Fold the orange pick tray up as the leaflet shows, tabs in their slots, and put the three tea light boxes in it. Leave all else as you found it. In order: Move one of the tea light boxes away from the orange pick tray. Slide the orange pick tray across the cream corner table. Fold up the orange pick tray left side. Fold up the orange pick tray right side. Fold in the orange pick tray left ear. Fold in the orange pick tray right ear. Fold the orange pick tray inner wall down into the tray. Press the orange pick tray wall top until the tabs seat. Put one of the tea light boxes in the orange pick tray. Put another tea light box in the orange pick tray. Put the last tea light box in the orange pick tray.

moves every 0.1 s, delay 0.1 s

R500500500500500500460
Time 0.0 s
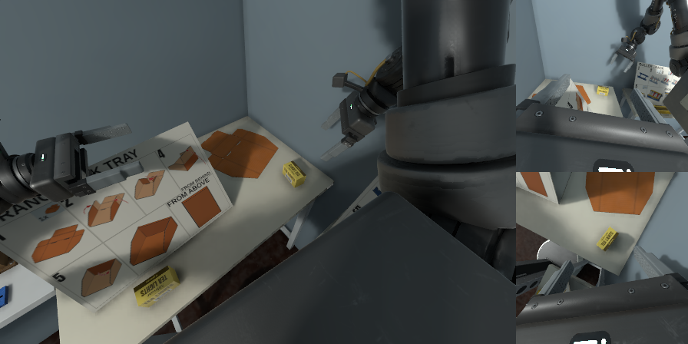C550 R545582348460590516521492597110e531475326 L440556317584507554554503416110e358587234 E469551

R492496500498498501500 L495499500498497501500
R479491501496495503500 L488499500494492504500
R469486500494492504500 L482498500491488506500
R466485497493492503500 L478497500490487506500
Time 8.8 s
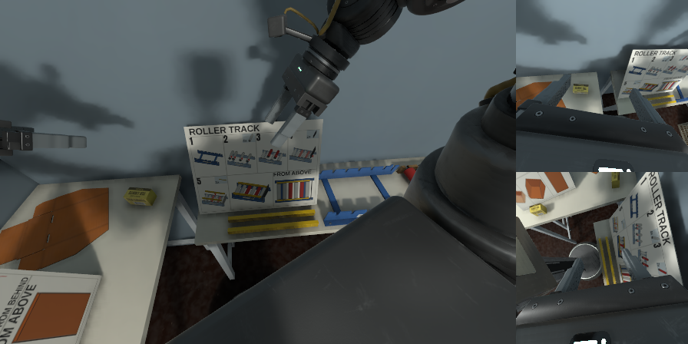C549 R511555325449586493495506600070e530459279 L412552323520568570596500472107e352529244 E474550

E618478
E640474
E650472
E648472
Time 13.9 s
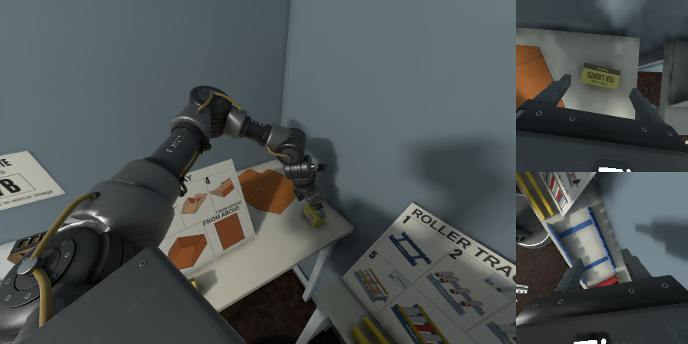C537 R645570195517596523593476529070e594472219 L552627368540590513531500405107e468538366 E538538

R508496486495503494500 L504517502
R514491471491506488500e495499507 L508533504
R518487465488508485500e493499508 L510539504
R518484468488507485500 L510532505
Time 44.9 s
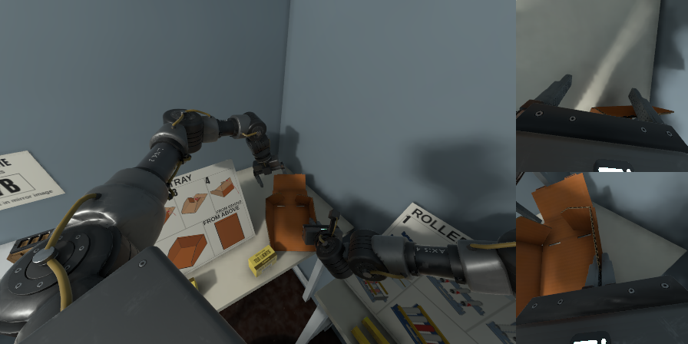C537 R550635358504547588600500496002e598560277 L518631403534594499594466496104e445551369 E538538

L498494471500499502500
L499492474500497501500
R500501502499501500500 L498492476500494499500
R500502505497501500500 L497494476500493498500
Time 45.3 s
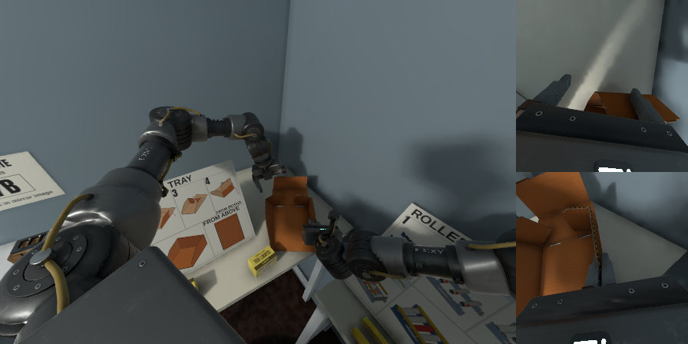C537 R549636358503548588600500497002e598561277 L517628393534594501594466502107e438550368 E538538

R500507508492501500500 L498503478499493498500
R500513511487501499500 L499512483499492498495
R500517510483501500500 L500516485499491499500
R501519508482501501500 L503513485499491500490
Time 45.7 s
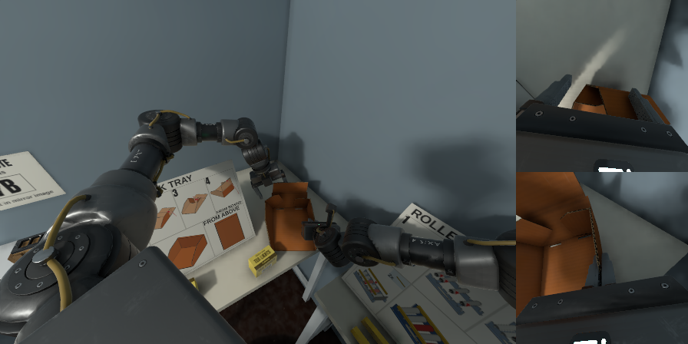C537 R549641361503563578600500497002e596563278 L516631386537593506592463514102e433553367 E538538

R501516504486502501500 L511507487500493499500
R502511501492502500500 L518502489501497497496
R500506500496502500500 L522501491500505496500
R500503502497502500500 L520501493499511495500
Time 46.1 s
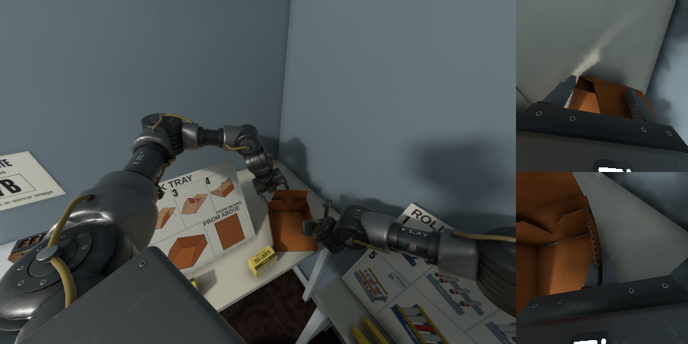C537 R550645362502571570600500497004e594564280 L521632382539592509590460517090e435554368 E538538

L514501496499515494500
L507500497499518494500
L504501496500521495500
L503501495500522497495e501498500
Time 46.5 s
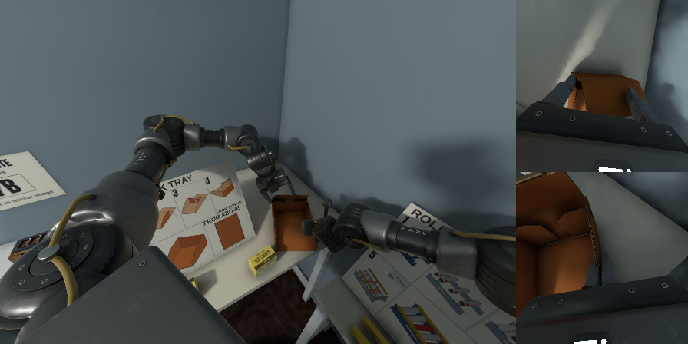C537 R550645362503572569600500497003e593564280 L524631381545589499589455496091e435555368 E538538

L502502494500521499500e505495502
L502504494501521501490
L501505493502521503500
L501506493503521504490
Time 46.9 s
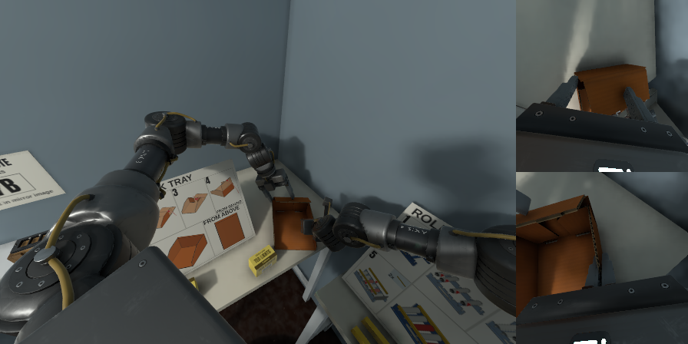C537 R550644362503572569600499496002e593563280 L523631379542590489585457470083e438552368 E538538

L500508493505519506500
L500509494507518507487
L499513495508517508500
L500515495509517508486
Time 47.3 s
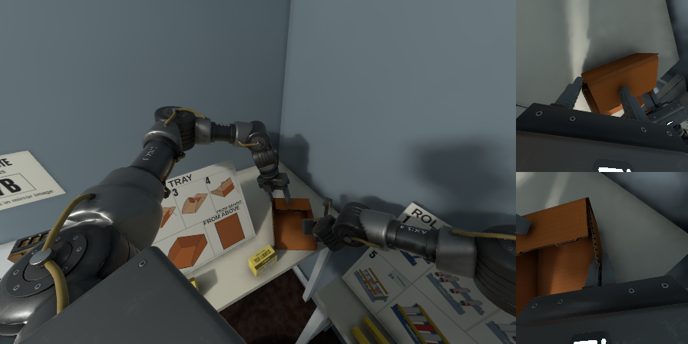C537 R551644362504572569600499496002e593563280 L521633378529595490579471447067e445549369 E538538

L497518498511516508500
L495521499511516507484
L494524501509517506500
L497521502507519503492
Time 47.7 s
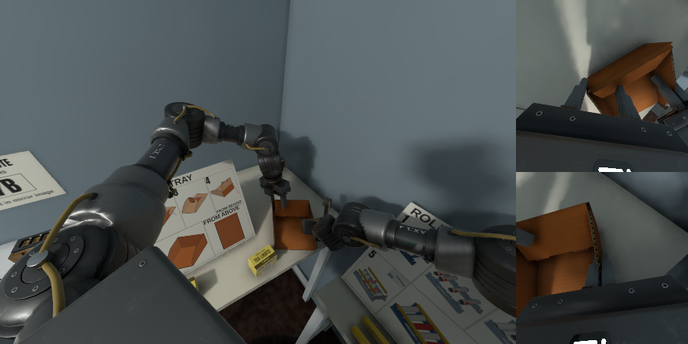C537 R550644362503572569600500495002e593564281 L519638378518598500568488427050e450548370 E538538

L501514504506519502500
L504512504505520501490
L506510505504520501500e509500500
L507510505504521500490e507498500
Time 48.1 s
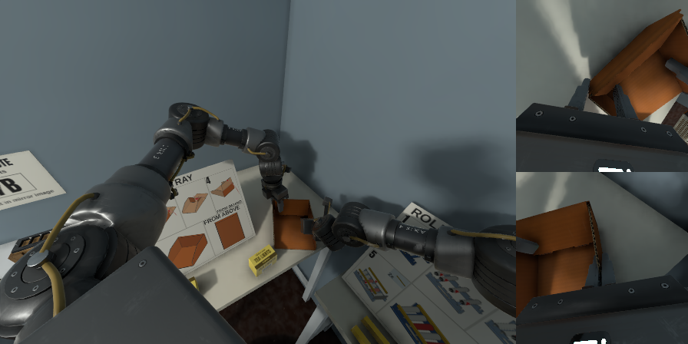C537 R551644362504573569600499495002e593564281 L519640379517599503546495411042e452548369 E538538

L508509505503521499490
L508509503503521498490
L509508503502521498490
L509508502502521498490
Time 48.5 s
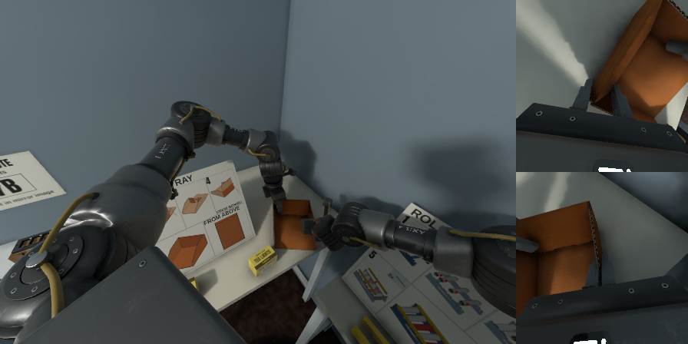C537 R551645362505572569600499494002e593564281 L521642380519598502518498402032e453547369 E538538

L509508502502519499490
L508508503502517499490
L507507505502511499490
L506507506501504499490
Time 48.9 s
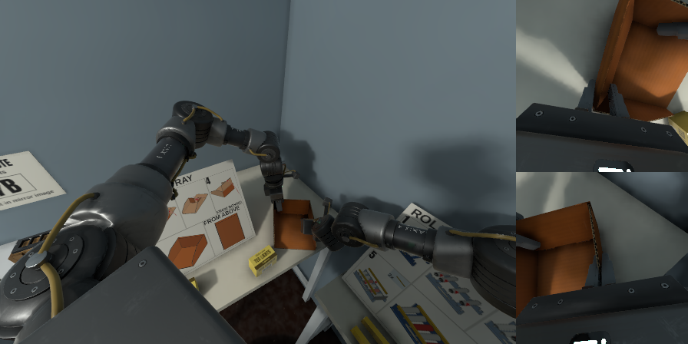C537 R551645362505572569600499494002e592564281 L522643380520598498495499400023e454547369 E538538

L505506505501500499490
L505505504501500499490
L504505503501500499490
L504504502501500499491
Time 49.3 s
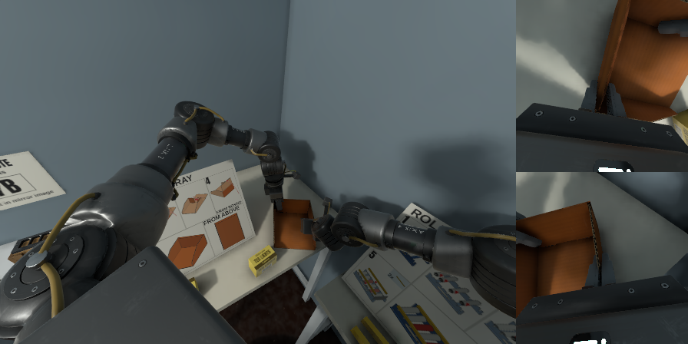C537 R551645362505573569600499494002e592564281 L522643381520598498495499400017e455548369 E538538

L504504502501500499491
L504504502501500499492
L504504501501500498492
hold
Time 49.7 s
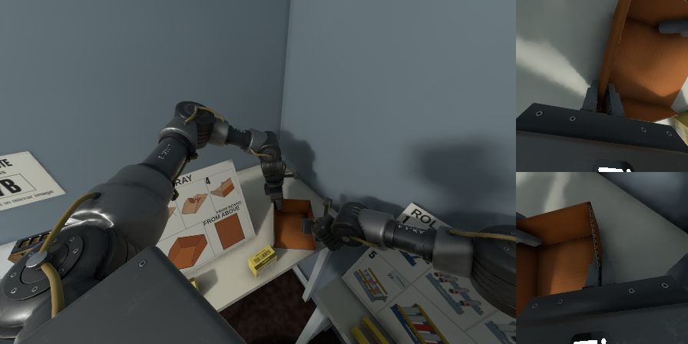C537 R551645362505573569600499494002e592564281 L522643381520598498494500400016e455548369 E538538

hold
hold
hold
hold
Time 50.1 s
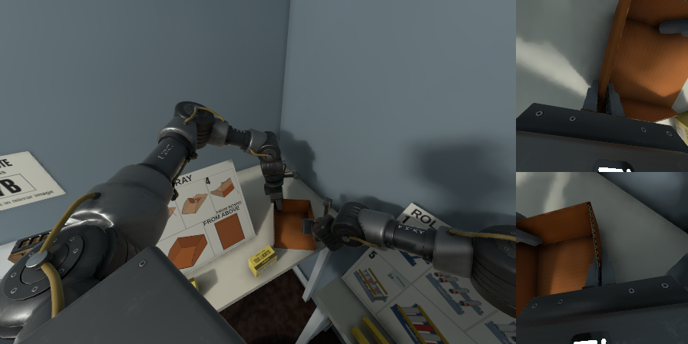C537 R551645362505573569600499494002e592564280 L522643381520598499494500400014e455548369 E538538

hold
L503503500500499499494
L503503499500499499495
L503503499500500499495
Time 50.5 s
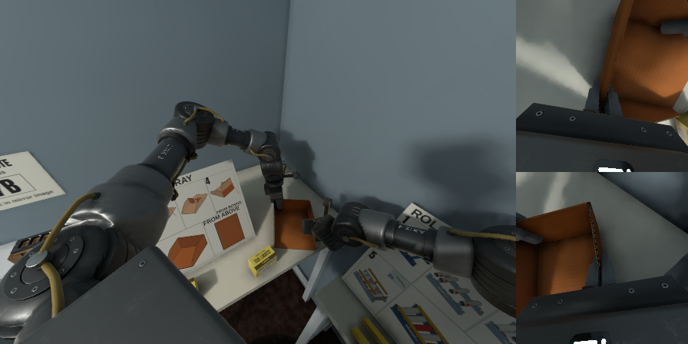C537 R551645362505573569600499494002e592564280 L522643381520598499495500400010e455548369 E538538

L503503499500500499495
R495503500499499501523
R496501500
R498499499500500500500
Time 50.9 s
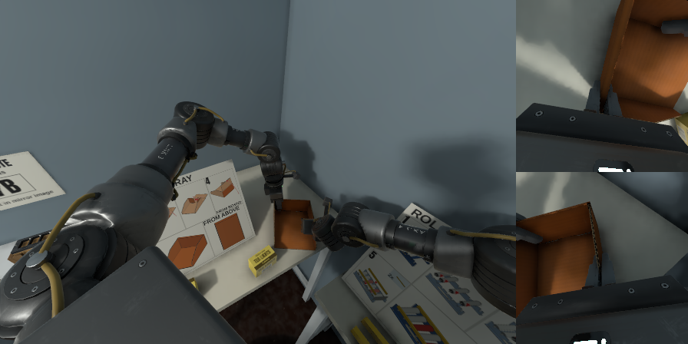C537 R551645362505573569600499494007e592564280 L522643381520598499495500400009e455548369 E538538

R500485499 L503502500500500499506
R502466500e505475500
R500454504500498500495e504465501
R497454508500494500500
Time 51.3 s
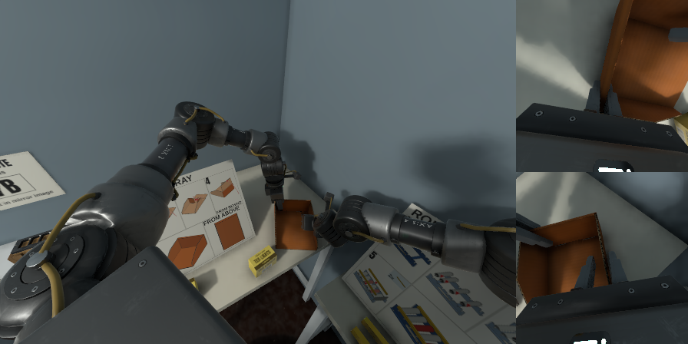C537 R550634362504572569600499495025e593556280 L523644381521598499495500400009e455548369 E538538

R492466514500489500500
R489482521501484501496
R487496524501481501500
R487501525501479501496
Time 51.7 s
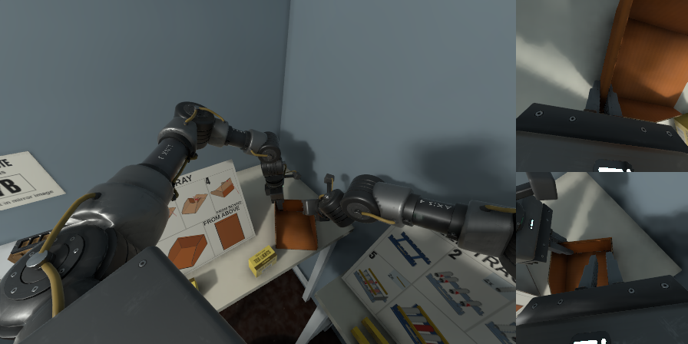C537 R546625369491572569599499514016e594551280 L523644381521598499495500400009e455548369 E538538

R485502525501478501500
R485504524501479501497
R488509520502482500500
R493515513501488500497
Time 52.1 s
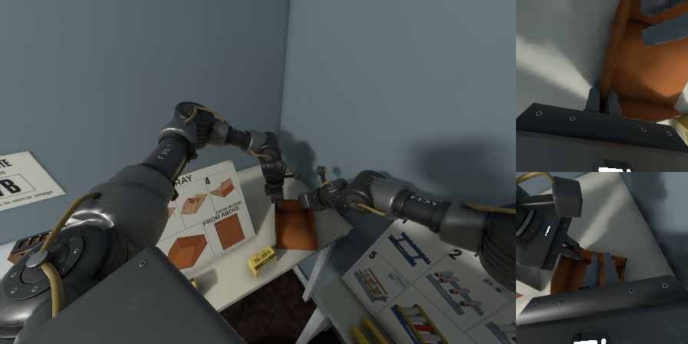C537 R541626378471571564591500541009e589554282 L523644381521598499495500400009e455548369 E538538

R496519506
R499517502500498501497
R500516499
R498522498 L501502500
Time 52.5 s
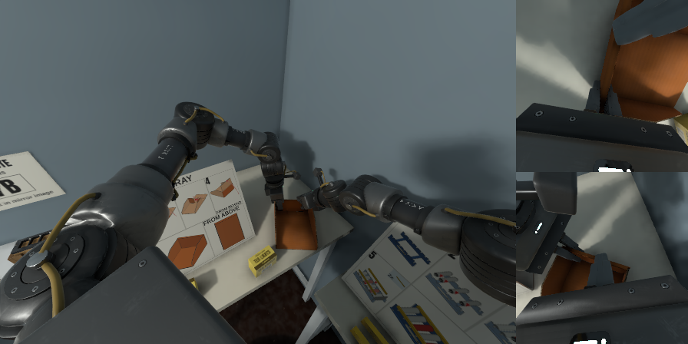C537 R540630381467569564589500546000e587559283 L523644381521598500495501400009e455548369 E538538

R498524498
R498524498497500499500
hold
hold
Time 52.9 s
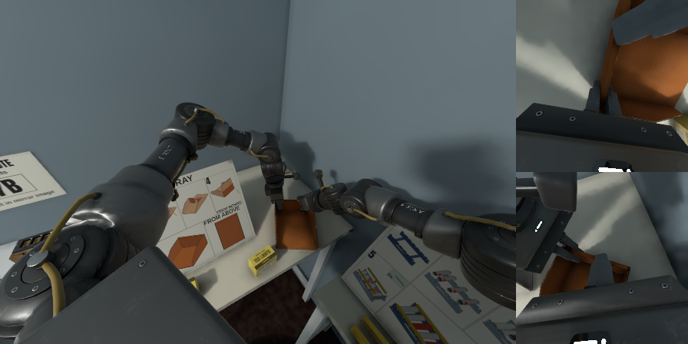C537 R541631381468568566589498545000e588560284 L523644382521598500495501400009e455548370 E538538

R502507497
R505495497495499499500
R505497498
R504504499
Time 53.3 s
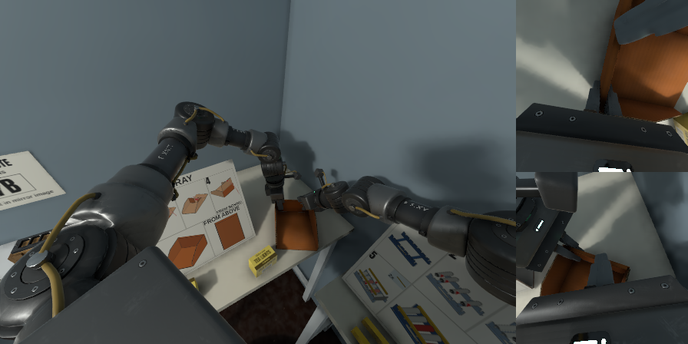C537 R542629379468570563589499546000e589557282 L523643380521598499495500400009e455548368 E538538

R501512498
R500514499
R500518499
R500521499
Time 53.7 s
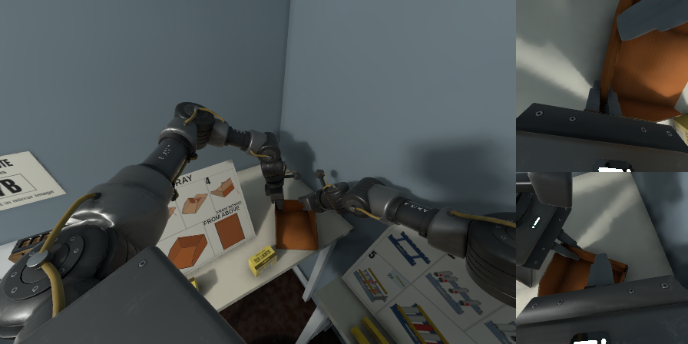C537 R542631380467569565589499546000e589559283 L523644381521598500495501400009e455548369 E538538

R500521499
R501521499
hold
hold
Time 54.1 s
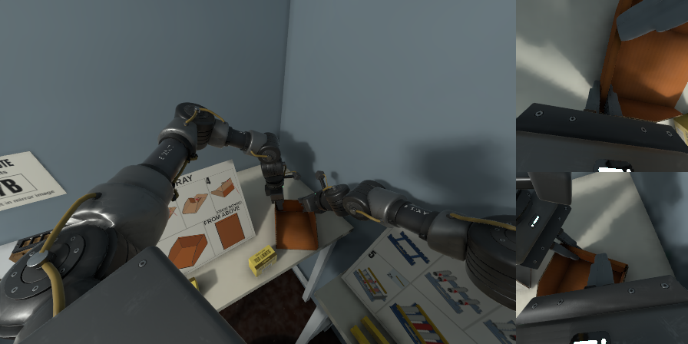C537 R542631380467568566589498546000e590560283 L523644381521598500495501400009e455548370 E538538

hold
hold
hold
hold
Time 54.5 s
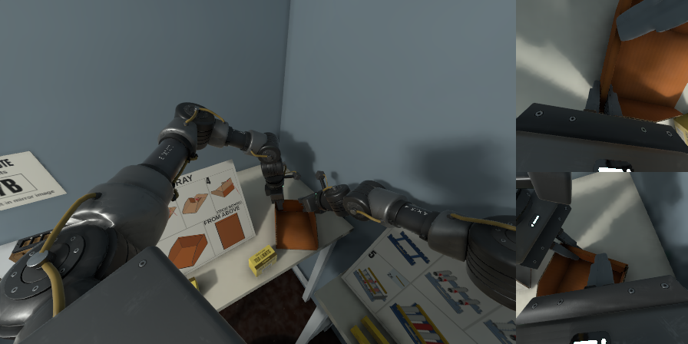C537 R542631380467568566589498546000e590560283 L523644381521598500495501400009e455548370 E538538

hold
hold
hold
hold
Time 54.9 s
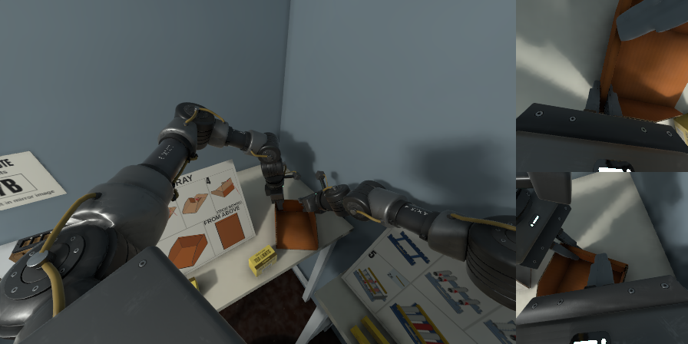C537 R542631380467568566589498546000e590560283 L523644381521598500495501400009e455548370 E538538

hold
hold
hold
hold
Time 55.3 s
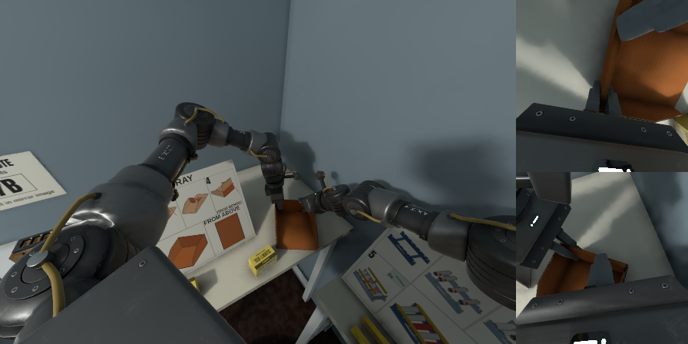C537 R542631380467568566589498546000e590560283 L523644381521598500495501400009e455548370 E538538

hold
hold
hold
hold
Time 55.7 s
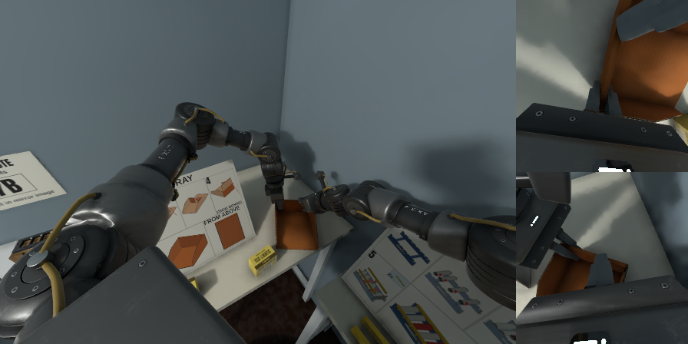C537 R542631380467568566589498546000e590560283 L523644381521598500495501400009e455548370 E538538

hold
hold
hold
hold
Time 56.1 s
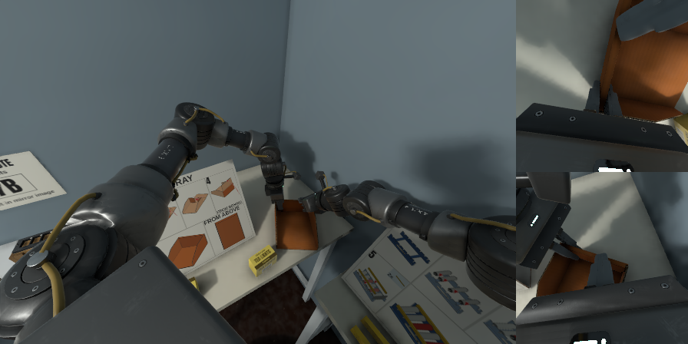C537 R542631380467568566589498546000e590560283 L523644381521598500495501400009e455548370 E538538

hold
hold
hold
R500504499497500500500 L500502502499500500535
R498490497499500500500
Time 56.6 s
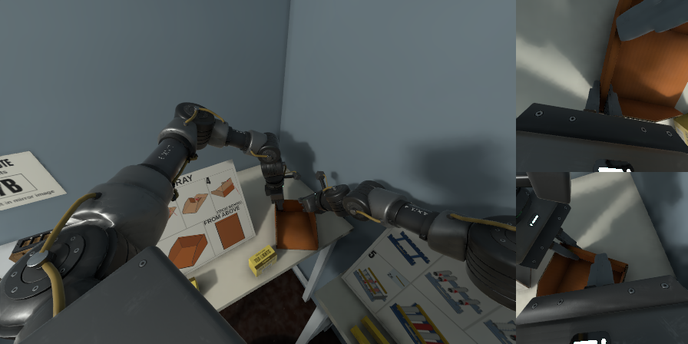C537 R542631380467568565589498546000e590560283 L523644381521598500495501400009e455548370 E538538

R492481488500499500500 L500500502
R486476476501499500523 L501494500
R481483463501498500500 L499478498
R478492458500497500536 L497462499
